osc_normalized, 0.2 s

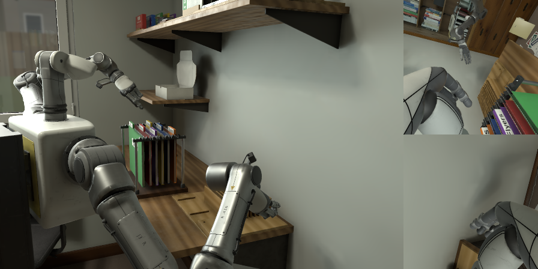R 539 -403 214, 85 49 -17, 23 -66 -71, 104, tips 9 -10 133, 25 112 135, 7 113 135, -11 113 131. L 519 304 410, 55 -19 -81, 27 96 -5, 39, tips 12 -12 134, 16 -87 136, 6 -47 80, -11 -44 71. Base. Camera -285 -1010 619, 66 72 -22, 74 -67 2

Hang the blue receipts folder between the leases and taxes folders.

[0.000, 0.000, 0.000, 0.000, 0.000, 0.000, -1.00, 0.000, 0.000, 0.000, 0.000, 0.000, 0.000, 0.000, 0.000, 0.000, 0.000, 0.000, 0.000, -0.096, -0.024, 0.051, 0.000, 0.000, 0.000, 0.26, 0.000, 0.048, 0.003, -0.005, -0.065, 0.005, 0.001, 0.000, 0.012, 0.000, 0.003, 0.010, 0.000, 0.000, 0.000]
